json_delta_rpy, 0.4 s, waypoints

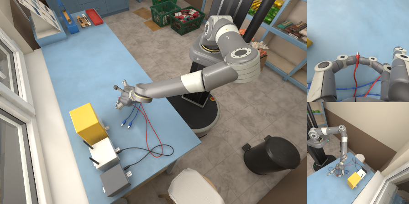R 565 -329 814, -3 -69 -72, -97 -15 19, 4, tips 0 -15 159, 30 107 171, 0 12 159, -30 94 177. Camera 896 117 1561, -46 -30 -84, -53 85 0

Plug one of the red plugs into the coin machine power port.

{"arm": {"position": {"x": 46.6, "y": 14.4, "z": -3.1}, "rotation": {"roll": 0.6, "pitch": 0.1, "yaw": 23.0}, "grip": 0.00, "thumb": {"thumb_x": 0.0, "thumb_y": 13.4, "thumb_z": -8.6}, "index": {"index_x": 0.0, "index_y": 0.3, "index_z": 0.2}, "middle": {"middle_x": 0.0, "middle_y": -20.0, "middle_z": -13.0}, "ring": {"ring_x": 0.0, "ring_y": -0.1, "ring_z": 0.1}}}
